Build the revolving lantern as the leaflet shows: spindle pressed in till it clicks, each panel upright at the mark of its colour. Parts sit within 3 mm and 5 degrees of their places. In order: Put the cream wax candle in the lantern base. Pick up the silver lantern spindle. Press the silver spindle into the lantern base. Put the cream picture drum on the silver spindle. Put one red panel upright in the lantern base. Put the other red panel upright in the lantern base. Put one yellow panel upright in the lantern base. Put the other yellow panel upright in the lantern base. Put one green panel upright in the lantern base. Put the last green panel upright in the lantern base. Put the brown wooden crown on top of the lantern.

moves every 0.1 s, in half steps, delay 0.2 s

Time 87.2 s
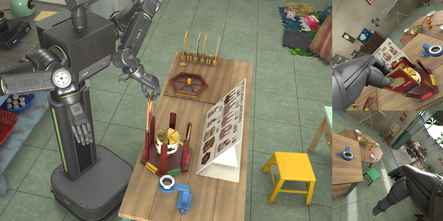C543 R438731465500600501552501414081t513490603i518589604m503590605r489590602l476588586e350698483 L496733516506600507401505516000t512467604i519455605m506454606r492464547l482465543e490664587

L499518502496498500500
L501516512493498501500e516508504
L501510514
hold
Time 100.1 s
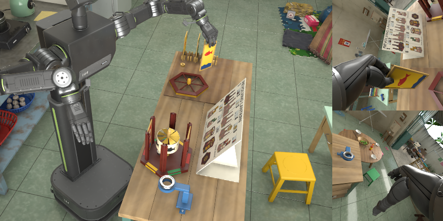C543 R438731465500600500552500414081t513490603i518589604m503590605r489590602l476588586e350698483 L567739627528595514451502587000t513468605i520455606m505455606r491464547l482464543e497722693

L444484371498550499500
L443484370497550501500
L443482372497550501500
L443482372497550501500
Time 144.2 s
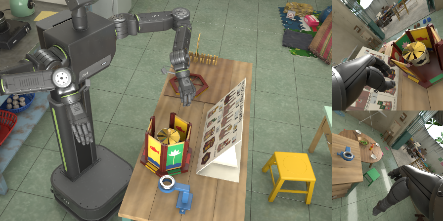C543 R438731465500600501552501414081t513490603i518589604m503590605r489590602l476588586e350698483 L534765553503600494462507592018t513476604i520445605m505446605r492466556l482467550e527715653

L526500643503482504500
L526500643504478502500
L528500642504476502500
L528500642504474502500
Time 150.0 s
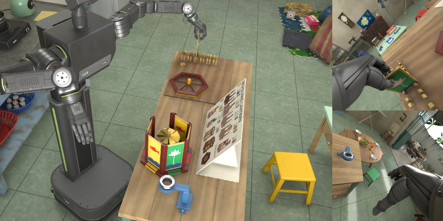C543 R438731466500600500552500414081t513490603i518589604m503590605r489590602l476588586e350697483 L566779715500600501402500522009t513472604i520449605m505450605r492466556l482467550e473729703

Lt500496500i500504500m500504500
Lt500496500i500504500m500504500
Lt499500500i500505500m501500500
Lt500496498i500501499m500501499
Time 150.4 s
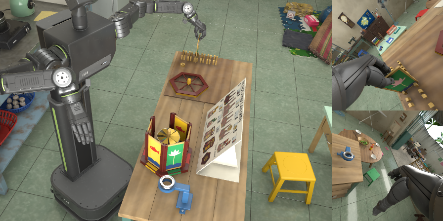C543 R438731465500600500552500414081t513490603i518589604m503590605r489590602l476588586e350697483 L566779715500600501402500522003t513469605i520453605m505453606r492466556l482467550e473729703

Lt501491496i499502498m500503498r500500498l501500499
Lt501486495i499503498m499505498l501500498
L498496499i499505498r500500497
L498478499t501489496m500505497l501500498
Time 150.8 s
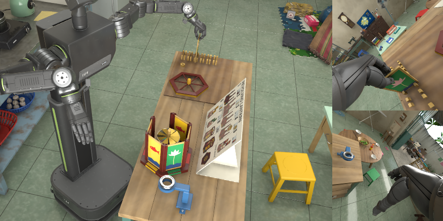C543 R438731466500600500552500414081t513490603i518589604m503590605r489590602l476588586e350697483 L566779715500600501402500522001t513468604i520453605m505454605r492466555l482467550e473729703

L496456498m500506497r500500498l500500498
L493430478500506500500r500500498l500500498
L489412449500512500500r500500498l500500498
L483416414500520500500
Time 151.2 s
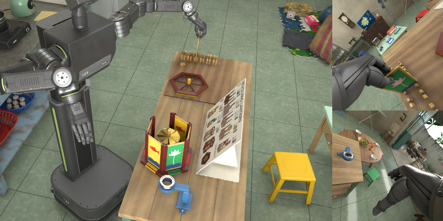C543 R438731466500600500552500414081t513490603i518589604m503590605r489590602l476588586e350697483 L566774715500600501403500523001t513467604i520453605m505454605r492466552l482467547e473727703

L479432387501524498500r500500498l500500498e478488507
L475450369501528498500e479496505
L474462362500532500500
L473466359500532500500r500499498l500499499
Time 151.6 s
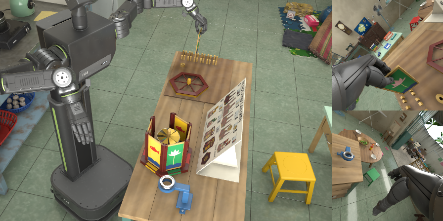C543 R438731465500600500552500414081t513490603i518589604m503590605r489590602l476588586e350697483 L564762698501600502406500534001t513467604i520453605m505454605r492466549l482467545e469724704

L472468358498534499500
L470468357498534499500
L467470358498534499500e521500495
L467470358498532499500i499506498r499499499l500499499
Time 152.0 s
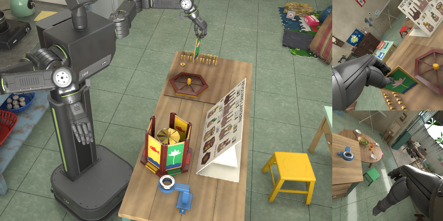C543 R438731465500600500552500414081t513490603i518589604m503590605r489590602l476588586e350697483 L560757675502600502414501551001t513467604i520453605m505454605r492465548l482466544e469723704

L466468360498532499500
L464468359498534499500
L462468359498534499500
L459468360498534499500
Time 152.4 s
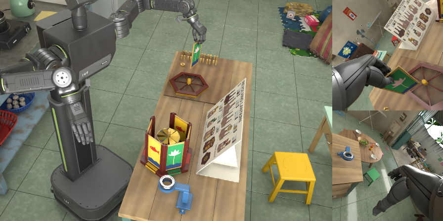C543 R438731465500600500552500414081t513490603i518589604m503590605r489590602l476588586e350697483 L555752653503600502424501565001t513467604i520454605m505454605r491464547l482465543e474722703

L456468361498532499500e565494476
L455468363498532499500
L454468362498532499500
L451468363498534499500
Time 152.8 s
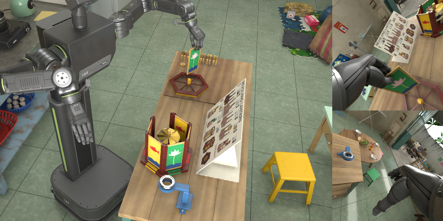C543 R438731465500600500552500414081t513490603i518589604m503590605r489590602l476588586e350697483 L549747630504600501438502578001t513467604i520454605m505454605r491464547l482465543e484720700

L448468364498534499500
L446468367498534499500
L444468368498532499500
L443468370498530499500
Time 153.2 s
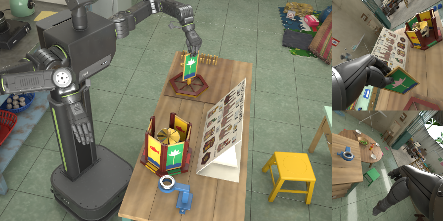C543 R438731465500600500552500414081t513490603i518589604m503590605r489590602l476588586e350697483 L542741607505600500453502588001t513467604i520454605m505454605r491464547l482465543e498717692

L441468369498526499500
L440468370498520499500e585472400
L440468370e581468391
L436468373498506499500e572460386
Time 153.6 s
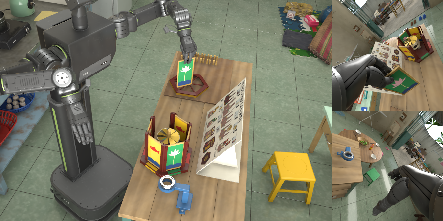C543 R438731465500600500552500414081t513490603i518589604m503590605r489590602l476588586e350697483 L533736585506600500467502595001t513467604i520454605m505454605r491464547l482465543e513714679

L436470373e565462378
L434472374497502496500e555462366
L432476373e541448363
L430480372e527436365
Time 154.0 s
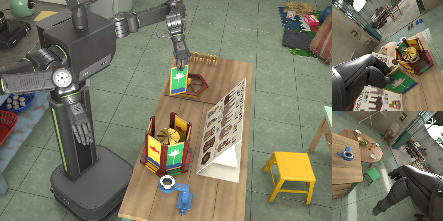C543 R438731465500600500552500414081t513490603i518589604m503590605r489590602l476588586e350697483 L523731564506600499470502595001t513467604i520454605m505454605r491464547l482465543e524707659

L431488375e513432366
L439492388e503444379
L449498409t502490497i498507498r500499500
L464504436496500498500
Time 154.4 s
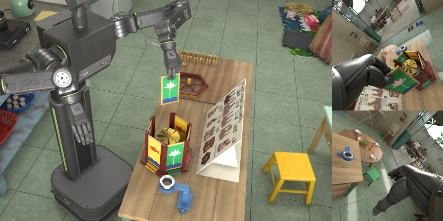C543 R438731465500600500552500414081t513490603i518589604m503590605r489590602l476588586e350697483 L513729543507600499470503595001t513467604i520454605m505454605r491464547l482465543e528697636

L478508461
L489510483
L496508495
hold
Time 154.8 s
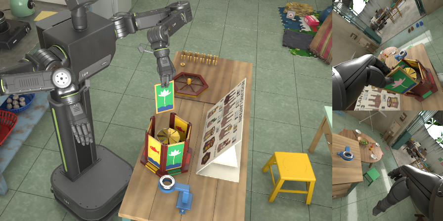C543 R438731465500600501552501414081t513490603i518589604m503590605r489590602l476588586e350698483 L508730534508600498471504595001t513468604i520454605m505454605r491464547l482465543e528695627

hold
hold
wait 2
L500500504
L501500507
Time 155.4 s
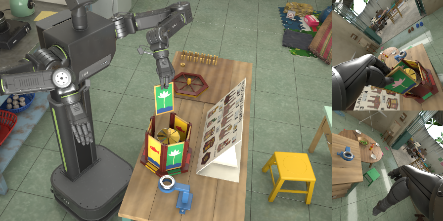C543 R438731465500600501552501414081t513490603i518589604m503590605r489590602l476588586e350698483 L508731533508600498470504595001t513468604i520454605m505454605r491464547l482465543e528695626

hold
Lt501489496i499506497m500504498
hold
hold
L494504506
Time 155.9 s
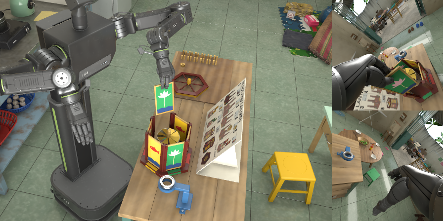C543 R438731465500600501552501414081t513490603i518589604m503590605r489590602l476588586e350698483 L508731534508600498470504595001t513468604i520455605m505454605r491464547l482465543e528696627

L491508509499500502500
L489508508
L493506505
hold
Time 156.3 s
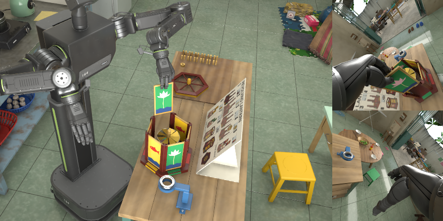C543 R438731465500600501552501414081t513490603i518589604m503590605r489590602l476588586e350698483 L507732534508600498470505595001t513467604i520454605m506454605r491464547l482465543e528696627

L498502504500502500500
hold
hold
hold
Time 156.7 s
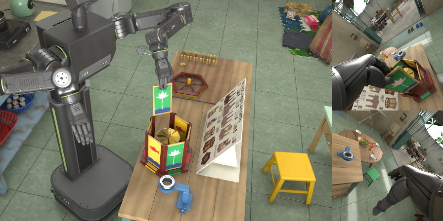C543 R438731465500600501552501414081t513490603i518589604m503590605r489590602l476588586e350698483 L507733535507600498471504596001t513467604i520454605m506454605r491464547l482465543e528696627

Lr500501500
hold
L499498502r500501500
Lr500501501
hold
Lr500501501
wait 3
L503500504500496500500
L506500506501494498500
L506502506
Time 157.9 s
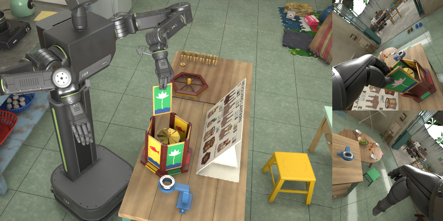C543 R438731465500600501552501414081t513490603i518589604m503590605r489590602l476588586e350698483 L507733535507600498471504596001t513467604i520454605m506454605r492466548l482465543e528696627

hold
hold
L500500504498498499500
hold
hold
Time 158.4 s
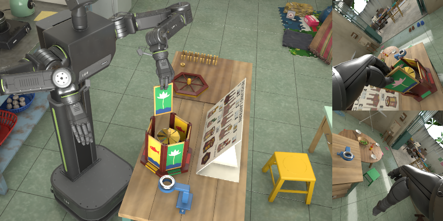C543 R438731465500600501552501414081t513490603i518589604m503590605r489590602l476588586e350698483 L508733535508600498469504595001t513467604i520454605m506454605r492466548l482465543e528696627

L499498502500500500500
hold
hold
L498504504
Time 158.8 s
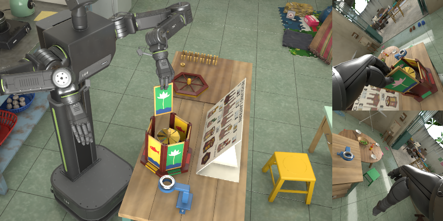C543 R438731465500600501552501414081t513490603i518589604m503590605r489590602l476588586e350698483 L508733535508600498468505595001t513467604i520454605m506454605r492466548l482465543e528696627

L495508504
L492514502
L490516502
L499518502498500504500
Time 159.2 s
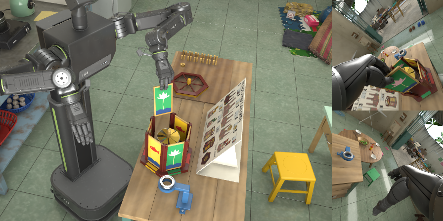C543 R438731465500600501552501414081t513490603i518589604m503590605r489590602l476588586e350698483 L507734535508600498468505595001t513467604i520454605m506454605r492466548l482465543e528697627

L507516504497500505500
L510512507
hold
hold
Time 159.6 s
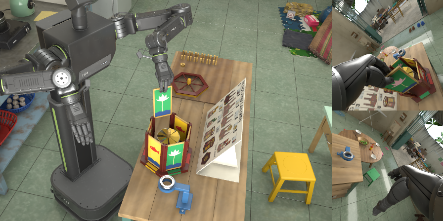C543 R438731465500600501552501414081t513490603i518589604m503590605r489590602l476588586e350698483 L507737535506600497468505595001t513467604i520454605m506454605r492466548l482465543e529698627

hold
L499498502
hold
L502508501501500503500
L509524500503500506500
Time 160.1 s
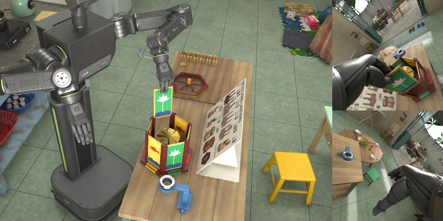C543 R438731465500600501552501414081t513490603i518589604m503590605r489590602l476588586e350698483 L508737535506600497468505595001t513467604i520454605m506454605r492466548l482465543e529699628

L510554498505500507500e505522496
L509586500e507538495
L504612502501500503500e508552493
L501628503e508560493
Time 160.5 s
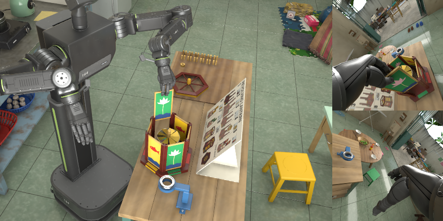C543 R438731465500600501552501414081t513490603i518589604m503590605r489590602l476588586e350698483 L509745535503600499468502595001t513467604i520454605m506454605r492466548l482465543e530702628

L498630504
L498626504
L498604504
L498578504
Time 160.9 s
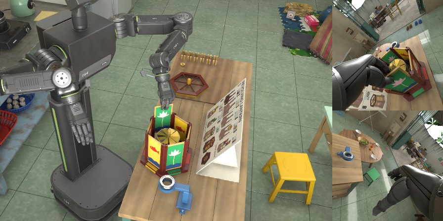C543 R438731465500600501552501414081t513490603i518589604m503590605r489590602l476588586e350698483 L509766535502600499468501595001t513467604i520454605m506454605r492466548l482465543e531713627

L498550504
L498528504
hold
hold
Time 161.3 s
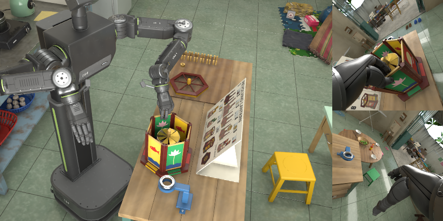C543 R438731465500600501552501414081t513490603i518589604m503590605r489590602l476588586e350698483 L509776535502600499468502595001t513467604i520454605m506454605r492466548l482465543e531719626

hold
L499500502
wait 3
Lt501492497i499505498m500503498r500501500
L498496504t500497499i500502499m500501499
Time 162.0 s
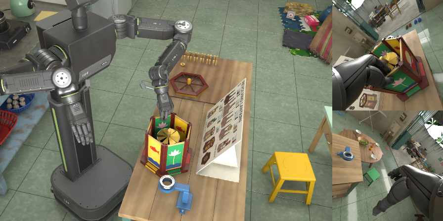C543 R438731465500600501552501414081t513490603i518589604m503590605r489590602l476588586e350698483 L509777535502600499468502595001t513467604i520454605m506454605r492466548l482465543e531719626

Lt500501500i500499500m500499500r500499500
L499490502t500501500i500499500m500499500r500499500
L499472502t500502500i500498500m500498500
L502452508500502500500t500502500i500498500m500498500
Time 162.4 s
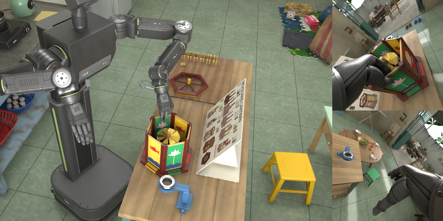C543 R438731465500600501552501414081t513490603i518589604m503590605r489590602l476588586e350698483 L509777535502600499468502595004t513469605i520453605m506452605r492466548l482465543e531719626

L512440541500508500500t500505500i500494500m500495500r500500501l500501501e499460549
L527442578500516500500t500511500i500489500m500489500r500500503
L537464608502524501500t500514500i500486500m499486500l500501504
L546486626501528503500r500499504
